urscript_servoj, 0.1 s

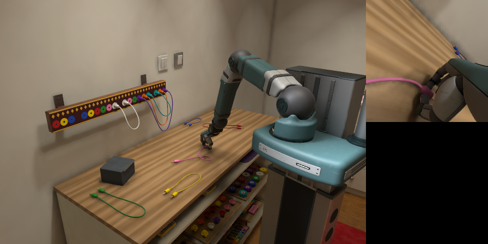R joints 107 69 92 -19 -10, -102 -575 799, -10 0 -99, -16 -99 1, 3, tips 18 34 106, 18 59 108, 6 45 63. Torso joints 757. Base. Camera 848 432 1506, -57 -74 -37, -79 61 0
servoj([1.8608, 1.2075, 1.6040, -0.3368, -0.1669])
rq_move(247)
set_thumb([0.018, 0.034, 0.106])
set_index([0.018, 0.059, 0.108])
set_middle([0.006, 0.045, 0.063])
set_torso([0.757])
set_base([0.000, 0.000, 0.0000])

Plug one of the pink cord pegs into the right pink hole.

rq_move(250)
set_thumb([0.018, 0.033, 0.106])
set_middle([0.006, 0.044, 0.064])
